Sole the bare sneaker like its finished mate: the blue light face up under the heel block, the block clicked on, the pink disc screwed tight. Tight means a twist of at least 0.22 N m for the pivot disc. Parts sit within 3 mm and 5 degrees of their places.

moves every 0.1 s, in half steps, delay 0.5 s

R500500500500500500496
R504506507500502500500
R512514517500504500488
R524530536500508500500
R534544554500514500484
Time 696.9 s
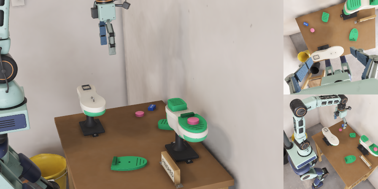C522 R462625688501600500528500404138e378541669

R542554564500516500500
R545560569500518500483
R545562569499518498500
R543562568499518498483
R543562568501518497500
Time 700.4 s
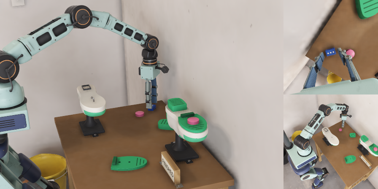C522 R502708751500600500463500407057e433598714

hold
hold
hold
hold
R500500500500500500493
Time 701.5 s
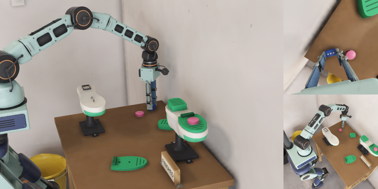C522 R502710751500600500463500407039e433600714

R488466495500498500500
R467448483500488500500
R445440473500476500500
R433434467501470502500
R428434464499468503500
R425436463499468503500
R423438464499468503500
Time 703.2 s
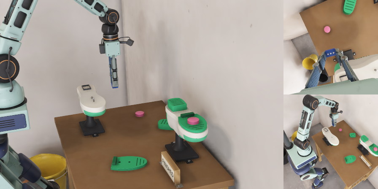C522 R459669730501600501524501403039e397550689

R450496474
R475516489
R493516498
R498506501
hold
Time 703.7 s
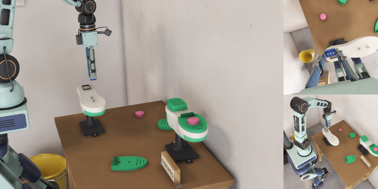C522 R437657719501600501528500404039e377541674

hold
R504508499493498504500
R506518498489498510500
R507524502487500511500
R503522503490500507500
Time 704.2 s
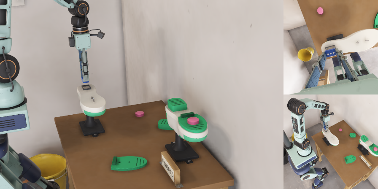C522 R433660718500600500528500404039e376541673

R501518502
R501514502498500501500
R501506502
R502502506
R502502506502500499500
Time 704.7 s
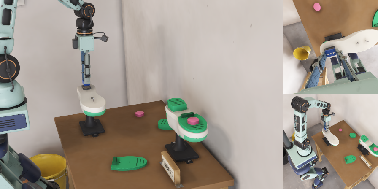C522 R435664718493599492528494404039e382542679

R503502503505500496500
R501504502510500493500
R500508500513500489500
R499510498511500490500
R499508498508500493500
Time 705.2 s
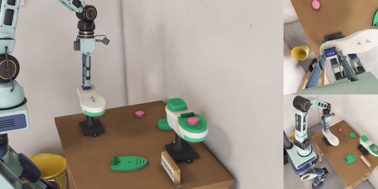C522 R435666718492599490529493404039e385544682

hold
hold
R500506500500500500514
hold
hold
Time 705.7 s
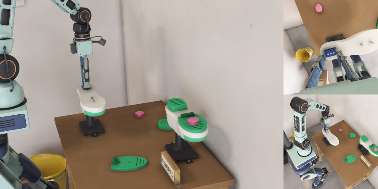C522 R434667718500600500528500404039e380542677

hold
R500496500
R502482499
R506466498500500500504
R532468494
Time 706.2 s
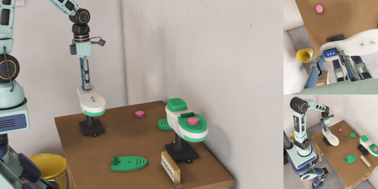C522 R434668718500600500528500404053e380542677

R562482491500500500508
R586506487
R599520483500498500508
R603530482500492500500
R601534482500482500508
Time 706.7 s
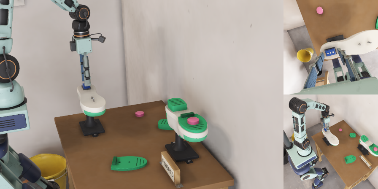C522 R435663717501600500528500404057e378541675

R599538483500470500500
R599542483501460497508
R599544483501454497500
R598546485501452497508
R600548485499452498500
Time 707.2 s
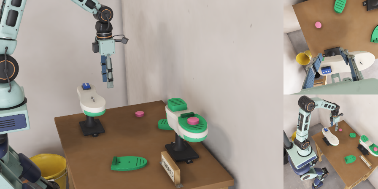C522 R463668713499600500535500406076e397548683

R598550483499454498503
R596554484501454497500
R590558486501454497500
R586562487501454497500
R577564490501458497500
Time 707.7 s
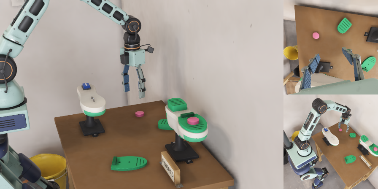C522 R487678708499600500566501425091e416559684

R550556492501468497500
R525544498501478497500
R509522501501488497500
hold
R500498500499500498500
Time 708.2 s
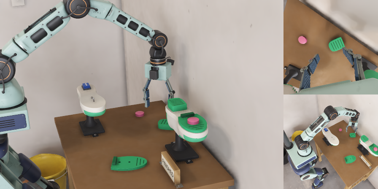C522 R514695703499600500593501462093e440584681

hold
R501502502
R503512501
R503522501
R502530499
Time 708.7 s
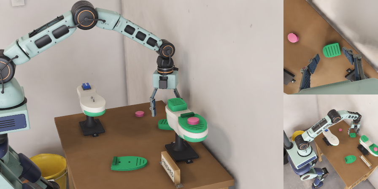C522 R517701703500600500596500472093e443589680

R502532499
R502528499
R500520500
R500510500
hold
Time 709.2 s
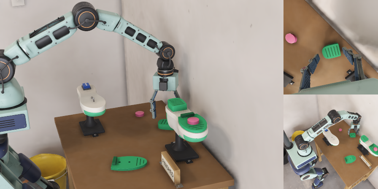C522 R517705703500600500596500472093e445592681

hold
R500500500500500500467
hold
hold
hold
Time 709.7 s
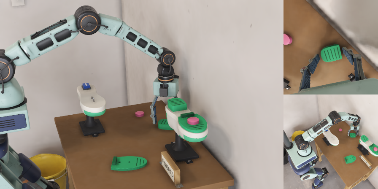C522 R518710703500600500596500472093e446595681

hold
hold
hold
hold
R496482501
R490464503500502500500
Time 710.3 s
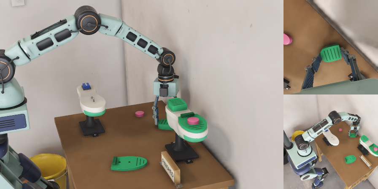C522 R518710703500600500596500472074e446595681

R470442505500512500500e470444510
R448432508500520500500
R434426511500526500500
R426430513499528503500
R420434513499530503500
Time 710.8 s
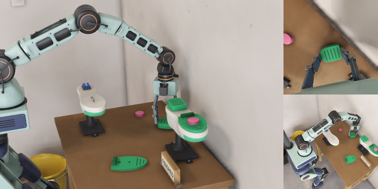C522 R517706703500600500596500472073e444591681

R416434514499530503500
R416436514499530503500
R416440514499528503500
R413442515501528502500
R411444516501530502500
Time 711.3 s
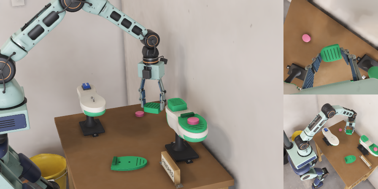C522 R501690706501600500588500452073e432574683

R413446515499530503500
R413448515499528503500
R409450517499528503500
R407454517501528502500
R405460518501530502500
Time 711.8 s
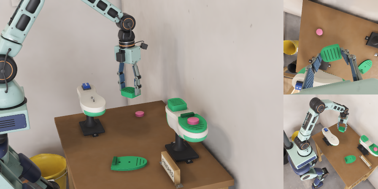C522 R475671711501600501569500428073e407553683

R404470516499530503500
R413490515499526503500
R427512515501522502500
R455528510501518502500
R480534504500514500500
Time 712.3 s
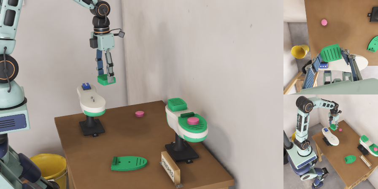C522 R450658715501600501547500412073e385543677

R496522501
hold
hold
hold
R503510503492500507500
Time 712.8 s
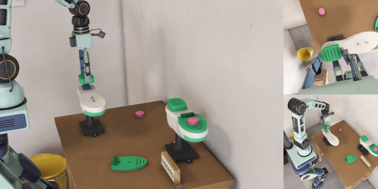C522 R434662718500600500529500404073e377541674

R506518504483500514500
R506520506
R501514502497500503500
R496506495
R496502493
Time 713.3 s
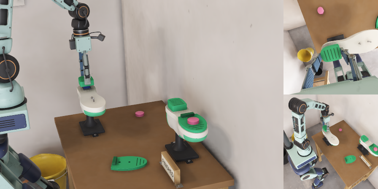C522 R434663718499600498528499404073e379542676

R498504492499500498500
R498504494501500497500
R499504496504500494500
R499506496508500493500
R499512496508500493500
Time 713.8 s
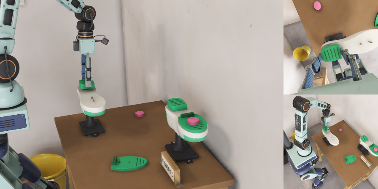C522 R434666719494600493528495404073e384543680

R499518498507500496500
R500522500
R500528500
R502528499
hold
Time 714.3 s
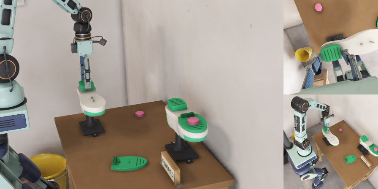C522 R434667718499600499528499404073e381542677

R502528499500500500500
hold
hold
R502512499
R502500499
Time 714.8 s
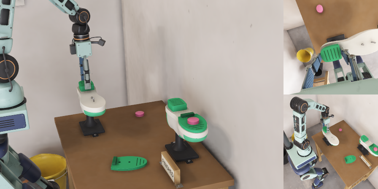C522 R434668718500600500528500404074e381542677

R502496499
hold
hold
R502496499500500500514
hold
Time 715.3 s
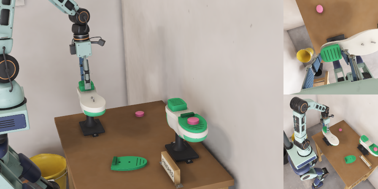C522 R434668718501600500528500404073e380542677

hold
hold
R500498500
R500484500
R501468496500498500495
R510458472501490502500
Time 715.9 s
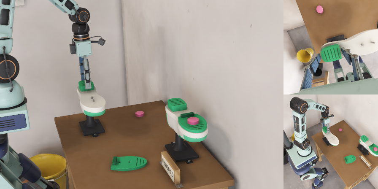C522 R434667718501600500528500404088e380542676

R522458443501482502488
R529468419500476500500
R533480405500470500491
R533490401498468501500
R535498400498468501491
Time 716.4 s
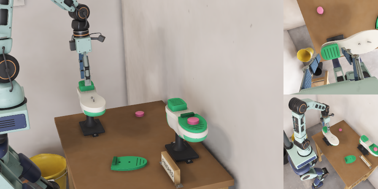C522 R434662717501600500530500405083e378541675

R535504400498468501500
R535510400497466499491
R536516402499466498500
R534520403500468500491
R534526403498468501500
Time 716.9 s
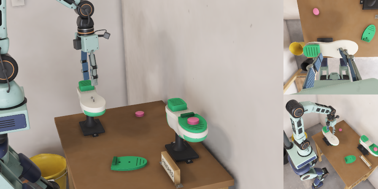C522 R443656691500600501555501417062e372540667

R533532405497468499491
R533540407497466499500
R530548411499466498491
R531556419499468498500
R526564424497468499497
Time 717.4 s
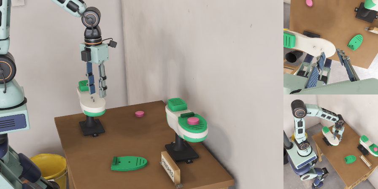C522 R453660664499600501578501437045e381541666

R524574436497468499500
R520584445499468498500
R514590460499468498500
R509588474499470498500
R505570490499478498500
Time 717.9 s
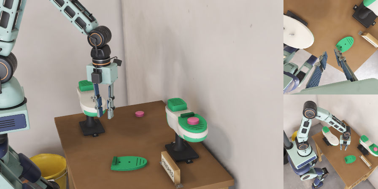C522 R461675640499600500593501464030e399547663

R503548497499486498500
R501522502499492498500
hold
hold
hold
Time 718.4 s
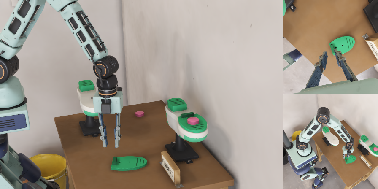C522 R464697630499600501600501490030e417557654

R506510498e513510506
R511522494e521516502
R511526494
R505524496
R501520497
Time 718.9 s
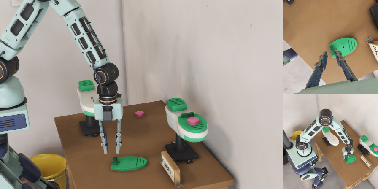C522 R464700630500600500600500494030e418559653

R500518500
R500516500
R500516500
hold
hold
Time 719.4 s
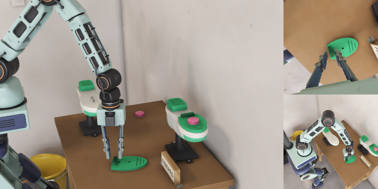C522 R466706629500600500600500494030e423562652

hold
R500500500500500500470
hold
hold
hold
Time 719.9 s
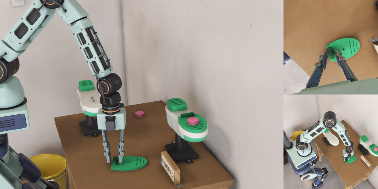C522 R466709629500600500600500494030e425565651

hold
hold
hold
hold
R500482500
R499460503500504500500
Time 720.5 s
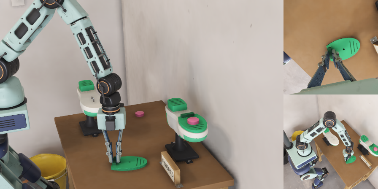C522 R466709629500600500600500494012e425565651

R498434507500516500500
R494412513500528500500
R489402525500536500500
R486404536499538503500
R484408547499538503500
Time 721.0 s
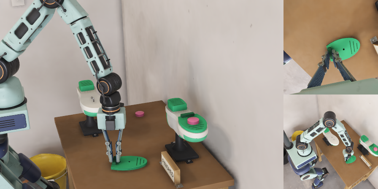C522 R466706629500600500600500493012e423562652

R477414558501538502500
R473424565500540500500
R471432572500540500500
R469440581501538502500
R467448586501538502500
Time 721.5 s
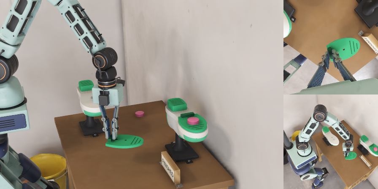C522 R464685634501600500595499468012e409551661

R464458591501540502500
R463464596502540499500
R462474596502540499500
R462484596503540501500
R463502594501538502500
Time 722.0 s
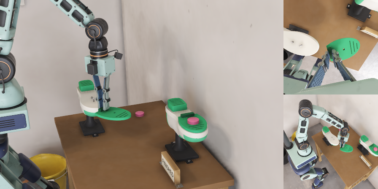C522 R456663655500600499575499434012e383542667

R468516584500536500500
R480528555502528499500
R491532524503518501500
R498522507503510501500
R501508502
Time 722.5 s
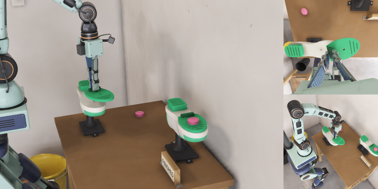C522 R446656681500600499546499411012e372540666

hold
hold
hold
R499500498
R499504498
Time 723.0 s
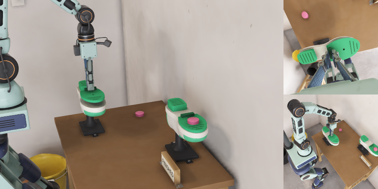C522 R442662692500600500528500404012e375540669

R499508498
R500510500
R500514500
R500516500
R500516500
R500514500
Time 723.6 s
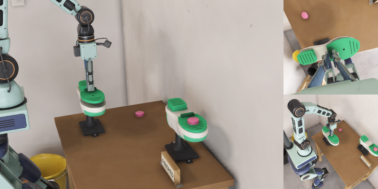C522 R442663691500600500528500404012e375540669

R500510500
hold
hold
R502506499500500500514
hold
